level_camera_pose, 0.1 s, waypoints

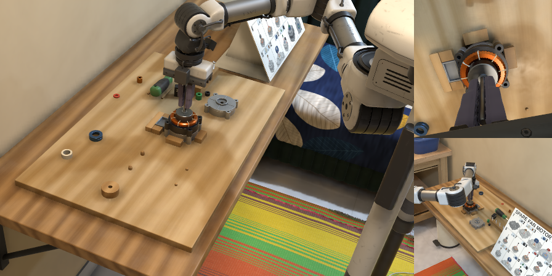R 18 783 1175, 0 100 0, 92 0 -39, 8. Base. Camera 898, 6 60 80, 100 -9 0
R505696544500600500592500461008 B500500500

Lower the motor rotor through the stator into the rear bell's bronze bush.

R505697544500600501593501462000 B499500500
